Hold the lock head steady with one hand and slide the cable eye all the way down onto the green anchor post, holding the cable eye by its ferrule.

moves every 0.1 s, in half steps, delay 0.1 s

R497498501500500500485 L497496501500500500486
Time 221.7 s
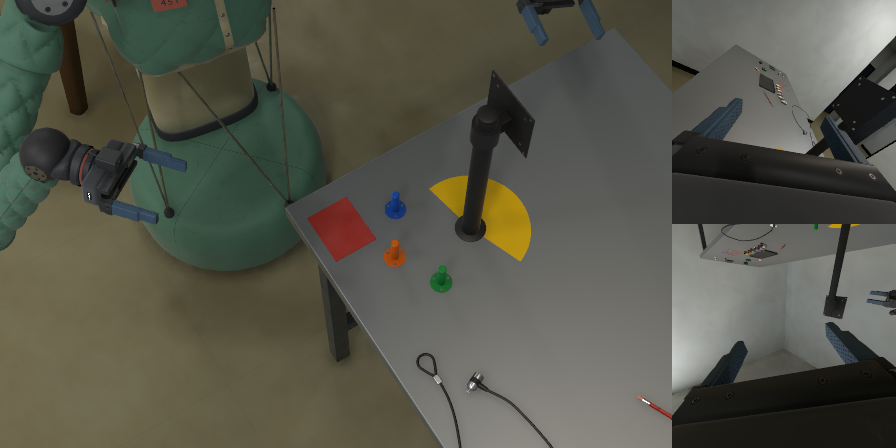C564 R418879450595507470527526593110e295977480 L587886526532507405411467468110e559950684

R505502498497498503500 L496500489496502498500
R516508494492492507472 L495506473491506496474
R534518487486486511500 L493516448486510492500
R548526482481482518485 L491526428481516489487
R557530480478478521500 L489532418479520488500
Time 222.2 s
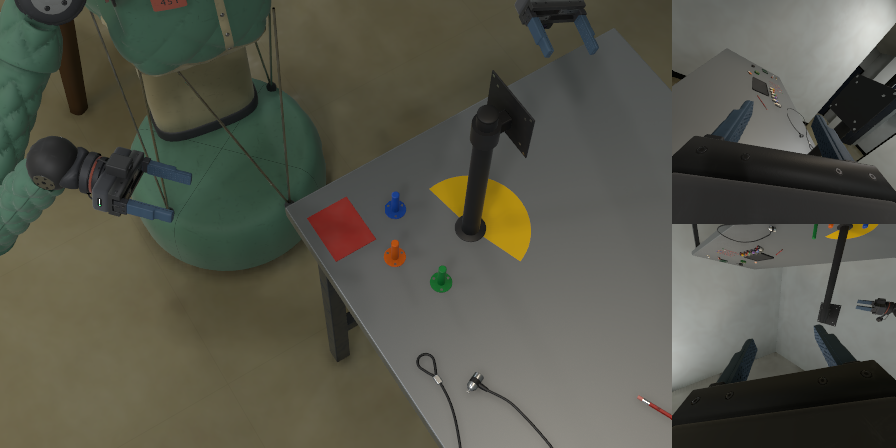C564 R423882448596511476519534592070e295975478 L586888519527499404409469474072e560951681

R558532478477478522485 L488536415479524488486
R558532478477476522500 L485536416482526487500
R557530480477478522485 L485538423485528489486
R557530480477478522500 L484540425489530491500
R556532479477478522500 L482542428493532492500
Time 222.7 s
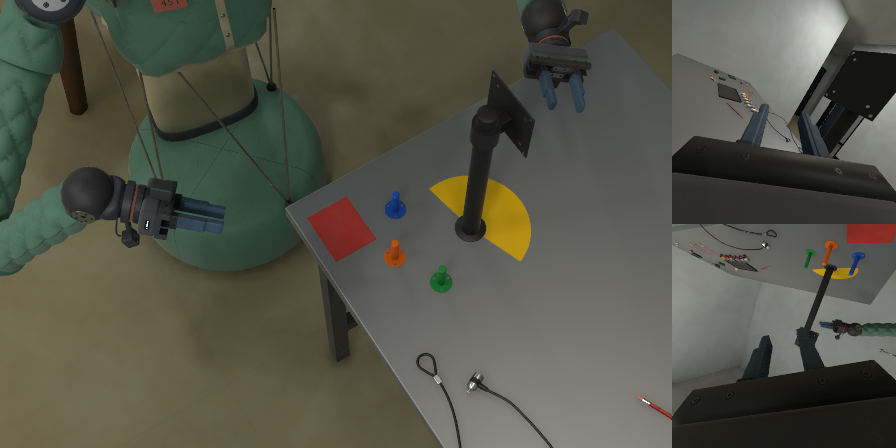C564 R439890442596527491493553584036e301967468 L583899497505482402403475500042e569943673

R549530478478478519500 L484538438497530492500
R541524481482482516500 L487530457501524494500e553386456
R537520486484484515500 L486522467502518495500e539414452
R534516487484486515500 L487516475502514496500
R533518486485486513500 L491512481502512496500
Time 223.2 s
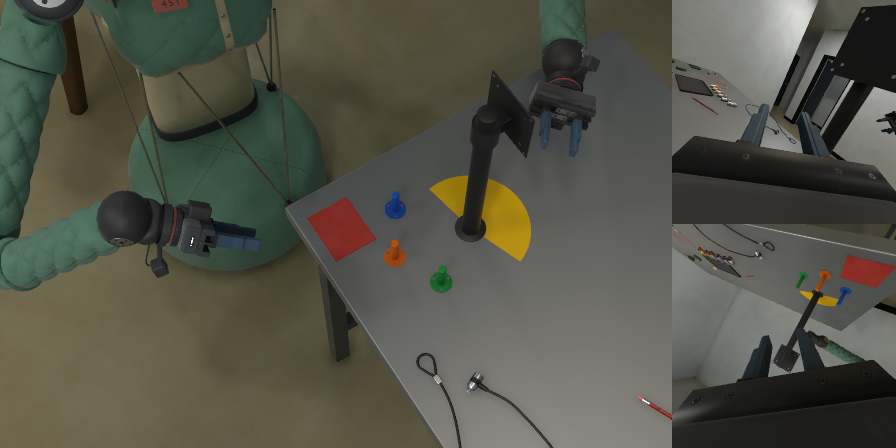C564 R452898437591542501470564571036e310960459 L580908483482481403404481522042e584914664

R531518485485488513500 L493512486503510497500e516472470
R531518485487488514500 L491510487503510497500e511496472
R530516487488488512500 L490510484503510497500
R530516487486488511500 L490512482504510495500
R530518487486488511500e543488482 L489512482506510496500
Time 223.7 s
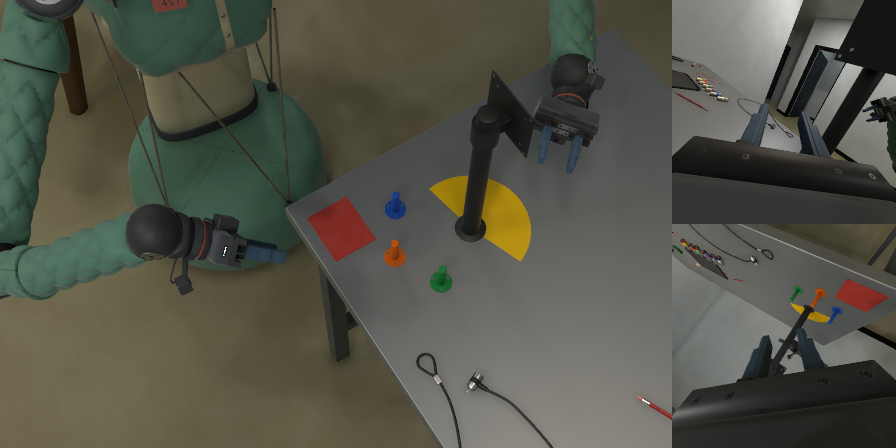C564 R461903433585552506454567559036e318954453 L579912478473484405406482530042e588907656

R531516485485486513500 L488516479506512496500
R536520483484484515500 L484518473507514494500e507536455
R542522480482482516500 L483522466510516493500e508538449
R547526479480482520500 L479526460512518492500e508540438
R547528478480482520500 L479528453515518491500e509536432
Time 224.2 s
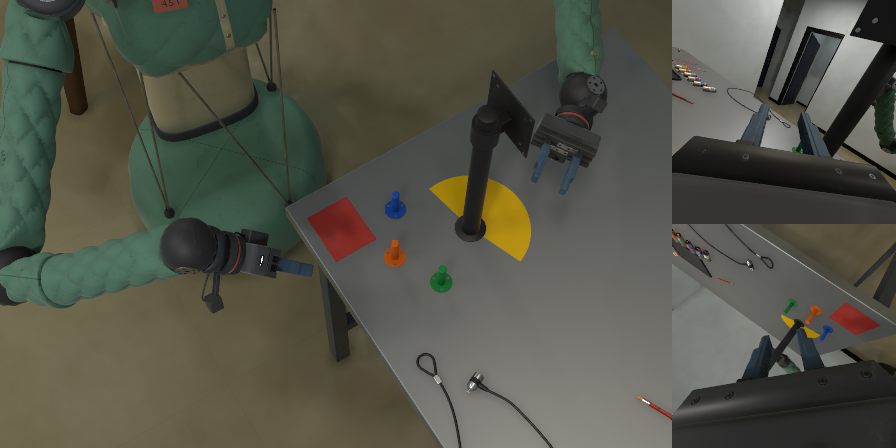C564 R471909428576564509438567541036e329949448 L576918470461491408410484540042e590911648

R550526477478480521500 L474532446518518489500e509536423
R552530473478478521500 L469534438522520486500e508538409
R554528474477478522500 L468534431523518484500e505540401
R554530472475478522500 L466534425525516483500e504532390
R552528473475478522500 L464532424524514480500
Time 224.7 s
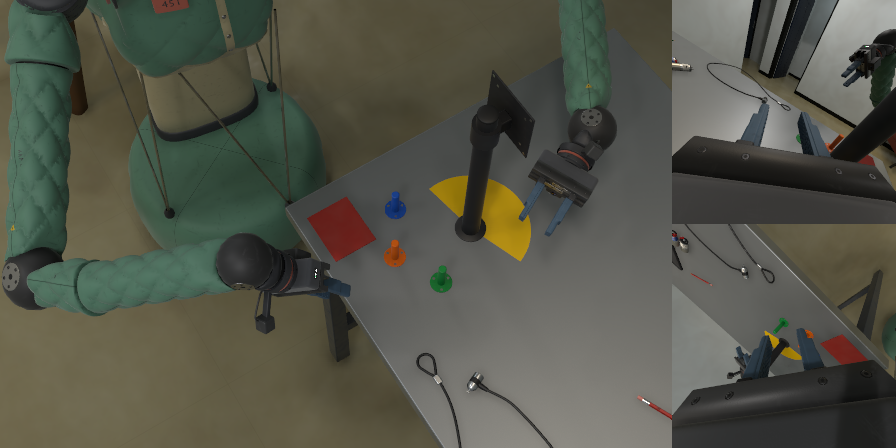C564 R485918421560579508421559515036e344939442 L569927454446511416416486552042e592919629

R552528473477478522500 L463528422525512478500
R552528473478478521500 L464524420522508479500
R554528472475478522500 L463522417522506479500
R554528472475478522500 L463522417521506479500
R553526471476478520500 L465518418519504478500
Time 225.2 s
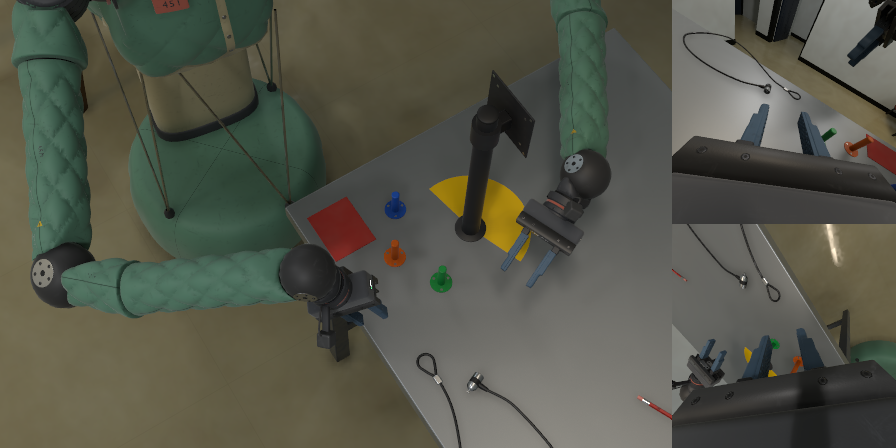C564 R499926413543590501410542487036e361927438 L560935433443537427419489557042e592919603

R555526470476478520500 L462516415517502477500
R553526469475478522500 L463514417515500476500
R554524472475478522500e589464512 L465510423514500478500
R553526471475478522500e589470516 L470508430511498481500
R550524472478480521500 L475504443508498486500
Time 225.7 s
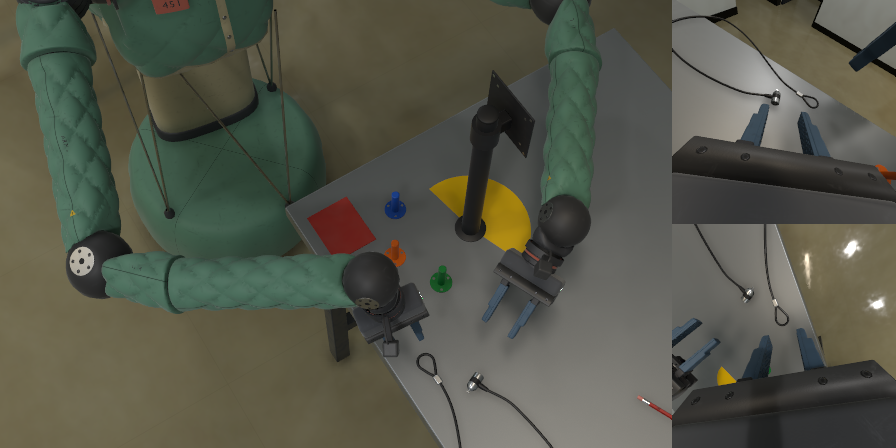C564 R514934405525596488409519462036e379916438 L551940411451557434418496558042e588914576

R545520474479482517500 L481504459505498489500
R537514482483484514500 L488498477503500493500
R526510486487488509500
R514504493493494506500 L496494500
hold
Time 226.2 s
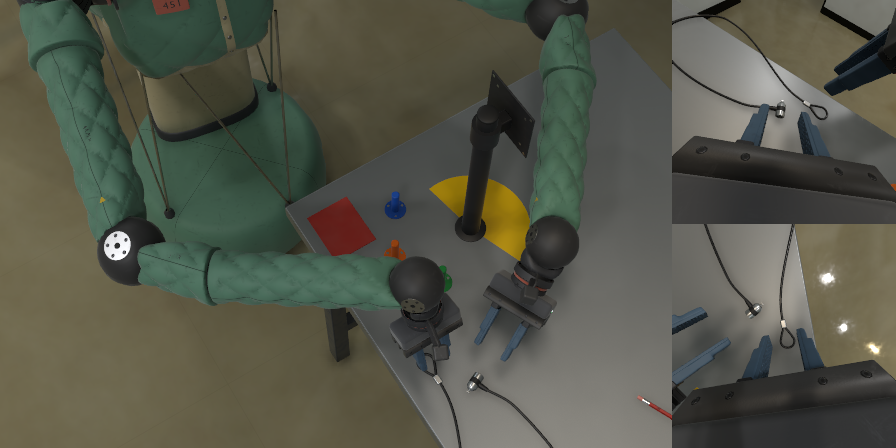C564 R524939399514596477415501448036e394908441 L548941404455563436418500557042e585911565

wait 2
R497496501 L497496501
hold
L497494503
R498494504 L497492503
hold
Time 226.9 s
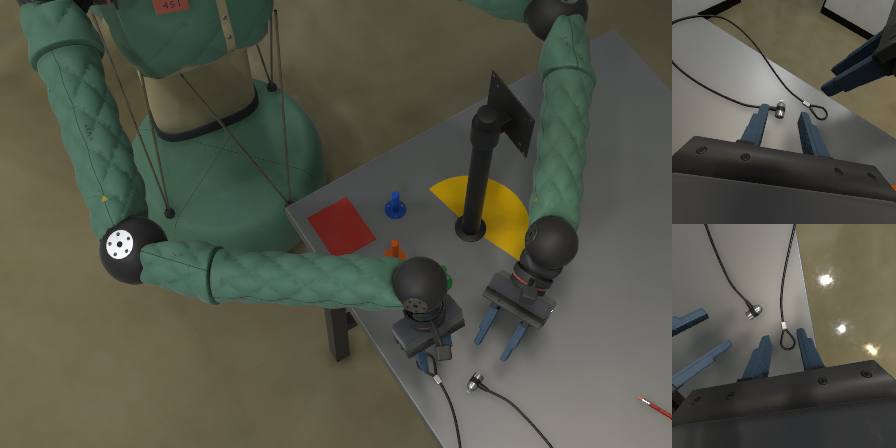C564 R525939399514596477415500448036e395908441 L548941404455563436418500557042e585911565

hold
hold
R499506497 L490508493
R500518496 L485522484
R499530493 L479536478
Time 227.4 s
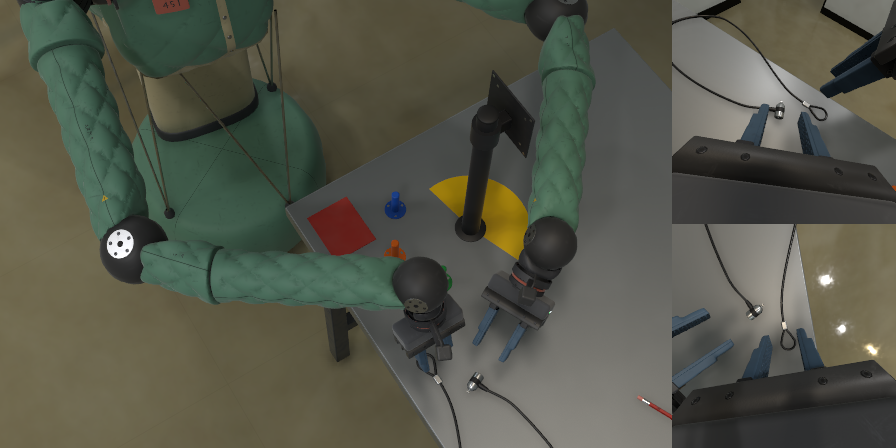C564 R525940399514596477415500448036e395908442 L547942403455563436418500557042e585911565

R501536494498500499500 L481544478501498498500e480522462
R501538494 L482548481e480524467
R502538496 L489542486e481526469
R499534497 L491538491
R500528500 L494530495
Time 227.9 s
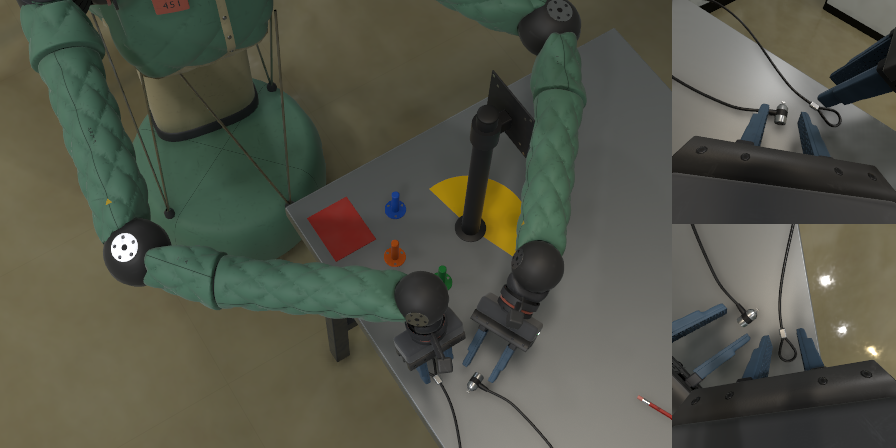C564 R526951397514596476415500448036e396912442 L544954398456563436418500557042e582915560

R498518499 L496524500
R497512501 L497516501
R497504501 L497508501
hold
hold
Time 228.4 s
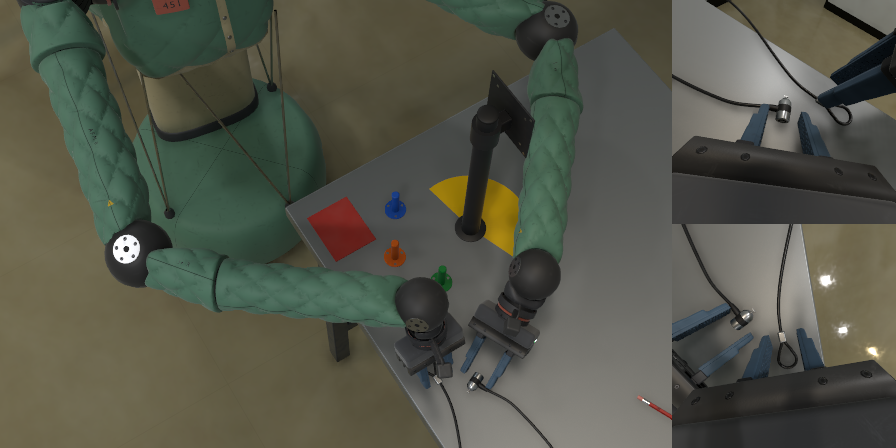C564 R526955396514596476415500448036e396915443 L543960397456563436418500557042e580918559

L497494501498500499460
L497494501498500499460
L497496501500500500460
L497496501500500500467
hold
hold
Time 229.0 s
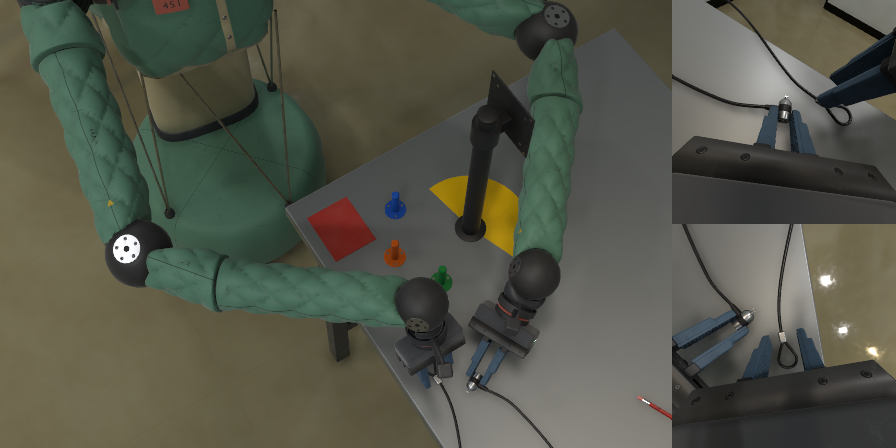C564 R526955396514596476415500448036e396915443 L543959397456563436418500557017e580918559

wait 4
R497506501
R497516501
R496524500
R497520501
R497514501
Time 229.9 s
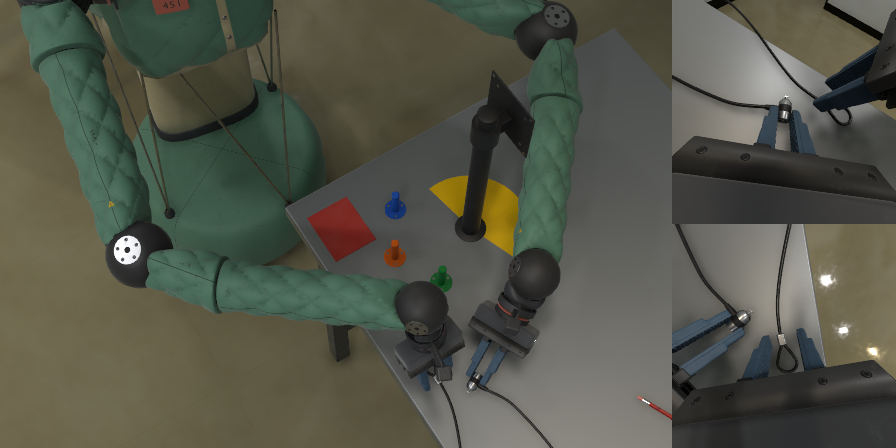C564 R526959396514596476415500448036e396916443 L543959397456563436418500557017e580918559

R497508501
R497504501
hold
R497498501500500500465
hold
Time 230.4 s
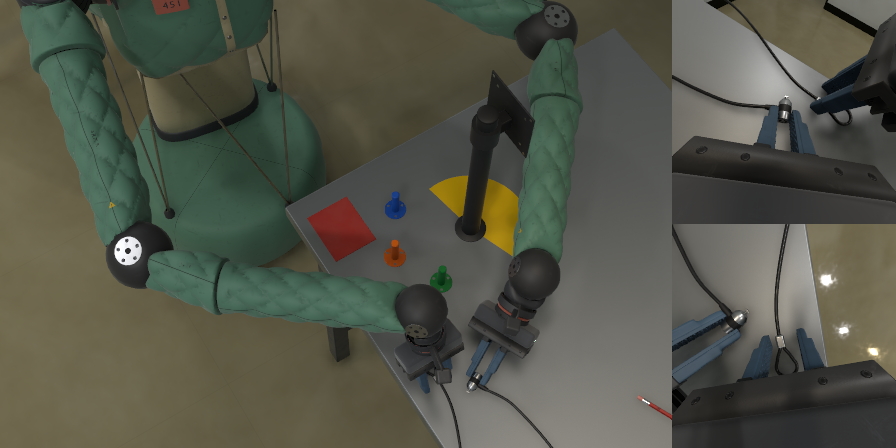C564 R526961396514596476415500448036e395917444 L543959397456563436418500557017e580918559

hold
hold
R497496501
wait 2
R499480513e518506508
R501462527
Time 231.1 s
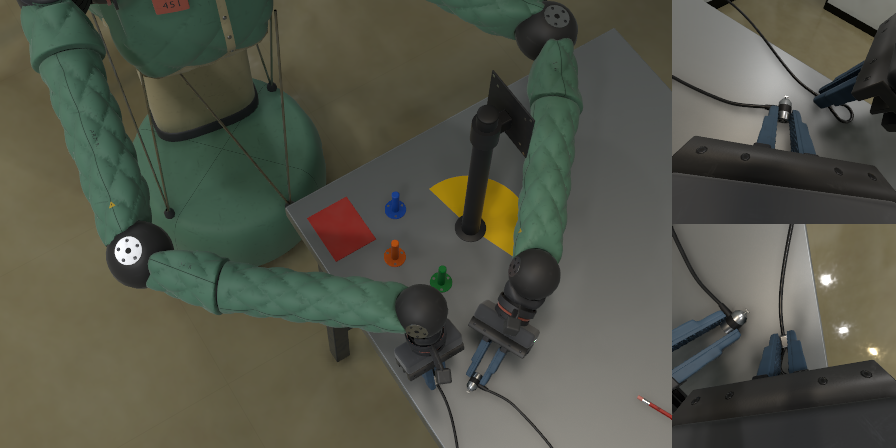C564 R526961396514596476414500448011e396917444 L543959397456563436418500557017e580918559

R503442547500504500500
R503430561501510498500
R505432577501514498500
R502444587502516501500
R505458595502516501500e527504512
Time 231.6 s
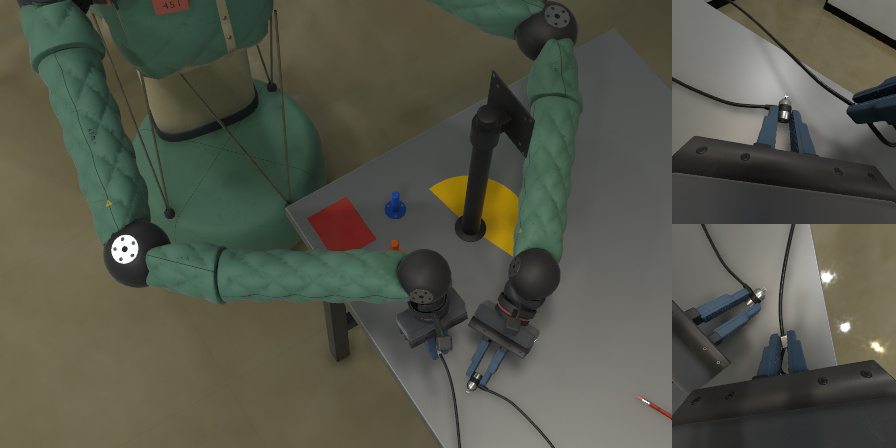C564 R527948408514596475412501453011e395914443 L543959397456563436418500557017e580918559

R510470595500516500500e535510516
R515486588500512500500e538510517
R519494579e537514519
R520502557e536512518
R519506541e534512518
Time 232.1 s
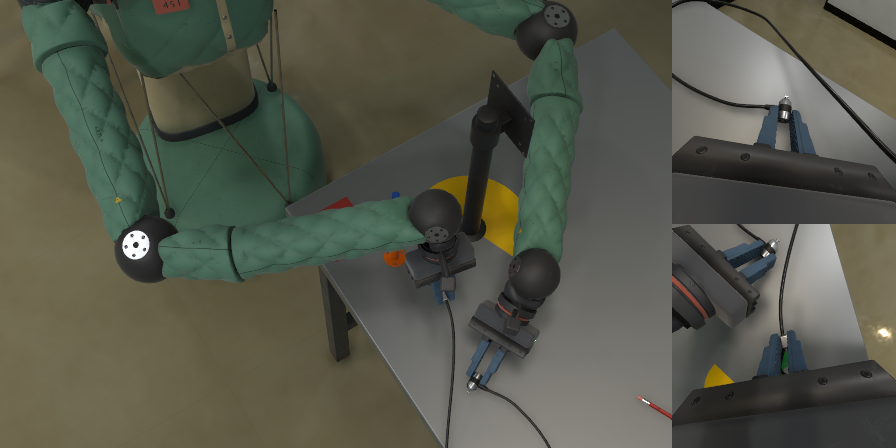C564 R530942430511596474407500463011e400914445 L543959397456563436418500557017e580918559

R511502520
hold
hold
hold
R497496501
R498500499
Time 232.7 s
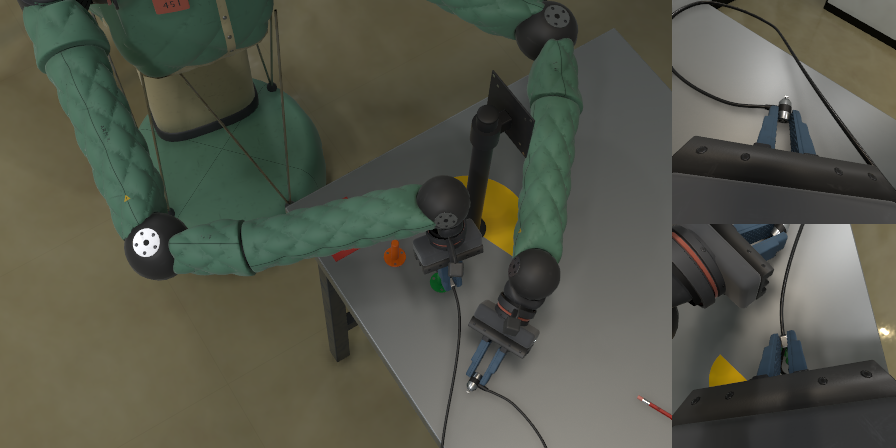C564 R533943436511596474407500463011e404915446 L543959397456563436418500557017e580918559

R499506497
R499518497
R498528499
R497538501
R497546501
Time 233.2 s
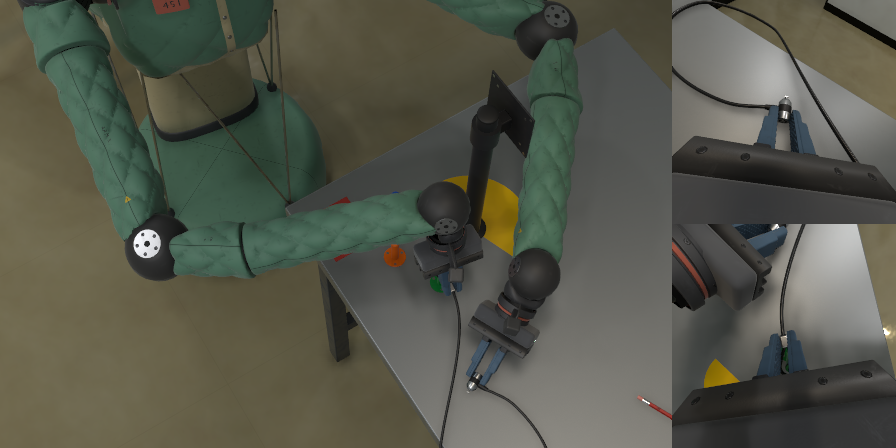C564 R534948435510596474407500463011e403917447 L543959397456563436418500557017e580918559

R497548501
R497542501
R497530501500502500500e512526512
R497522501
R497512503
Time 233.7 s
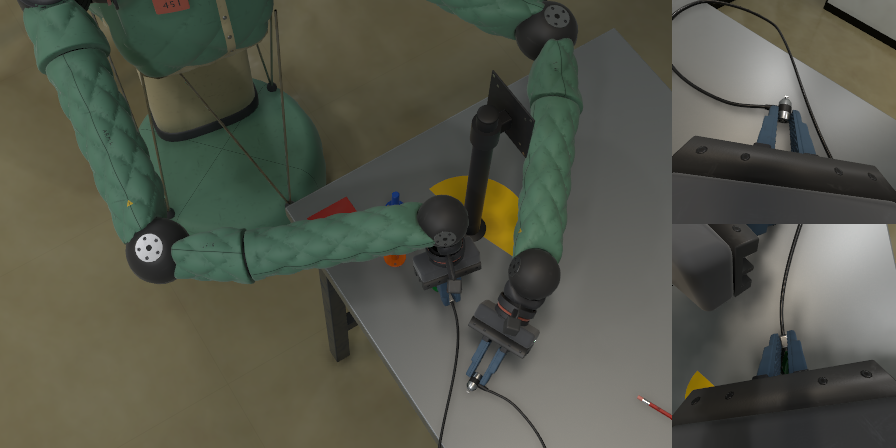C564 R534960435510596474407500464011e402923448 L543959397456563436418500557017e580918559

R497504501
R497498501
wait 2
R497498501500500500540
R497498501500500500540
R497498501498500499540
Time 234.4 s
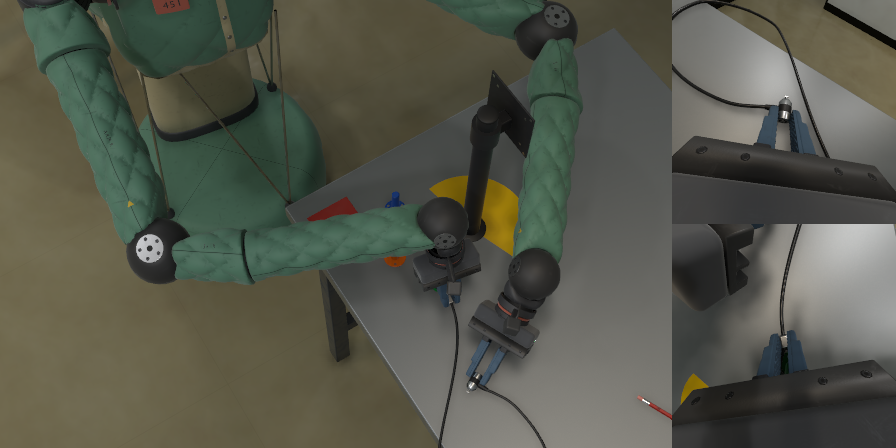C564 R534961435510596475407500464012e402924448 L543959397456563436418500557017e580918559

R497496501498500499526
hold
hold
R497488501
R497472503
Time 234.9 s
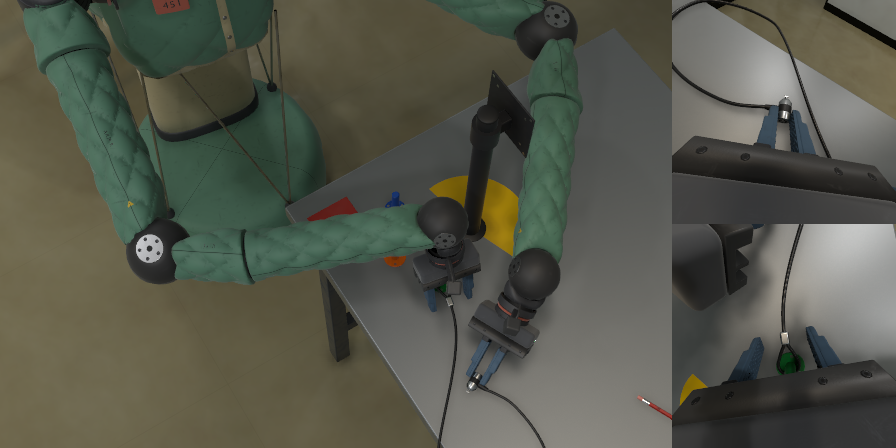C564 R534961435510596474407500464060e402924448 L543959397456563436418500557017e580918559

R494450504 L497496501500500500521
R489430506
R480412511e507470494
R470400517e495470491
R464408521e493470490 L497486501
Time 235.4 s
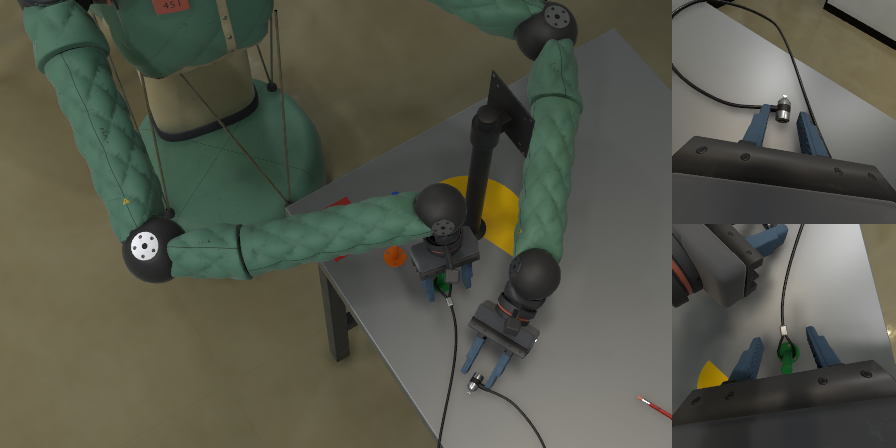C564 R532948436510596474407500464060e402918446 L543959397456563436418500557038e580918559

R465420519e488466488 L499470502
R474450514e493466490 L503448503
R485476509 L507432503
L517414506
L528404511
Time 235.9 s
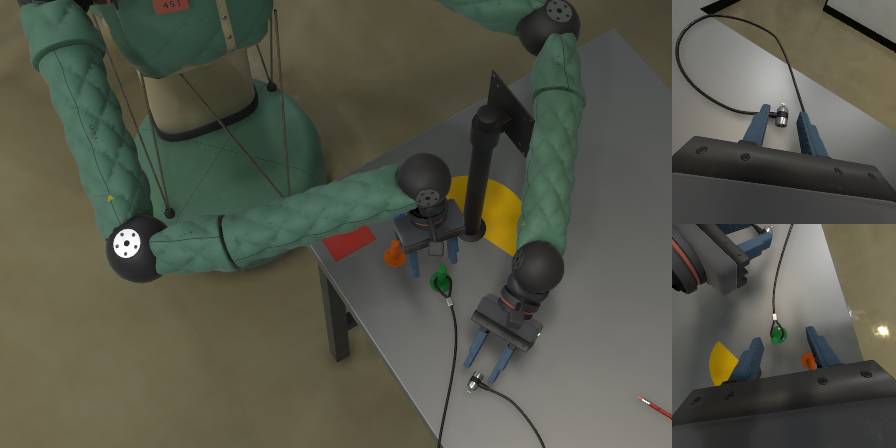C564 R525932440510596474407500464060e397909443 L544951397456563436418500557038e581915559

R497496501 L535408514
L532424512
R497496501 L523448508
L510472502
L502492501
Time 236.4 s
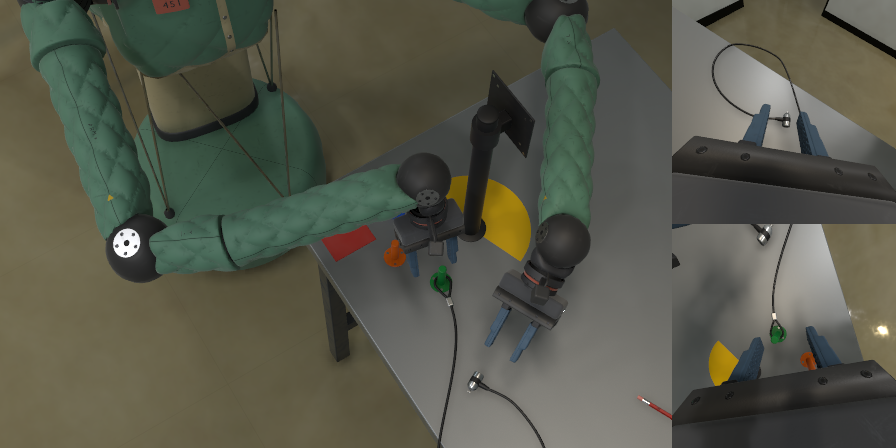C564 R525932440510596474407500464060e397909443 L552931400456563436418500557038e584907561

hold
hold
hold
hold
hold
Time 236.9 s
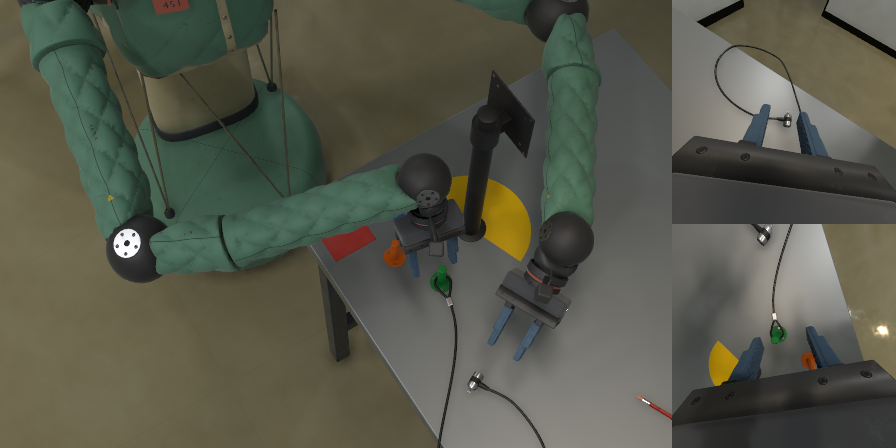C564 R525932440510596474407500464060e397909443 L553931400456563436418500557038e584907561

hold
hold
hold
hold
hold
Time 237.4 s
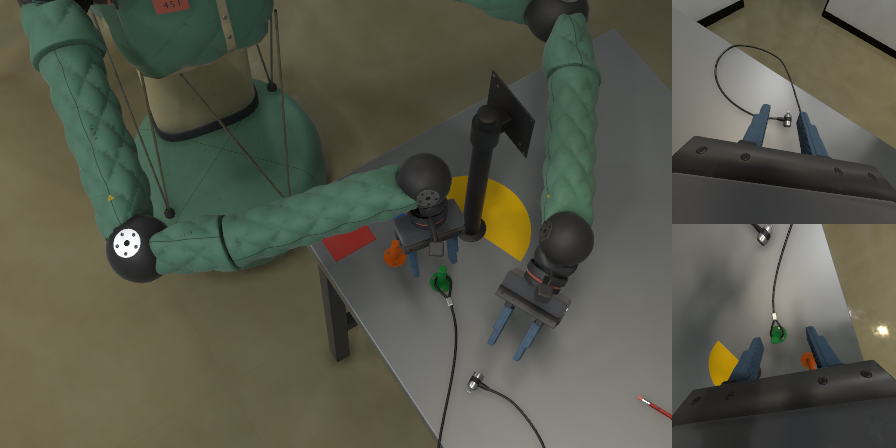C564 R525932440510596474407500464060e397909443 L553931400456563436418500557038e584907561

done
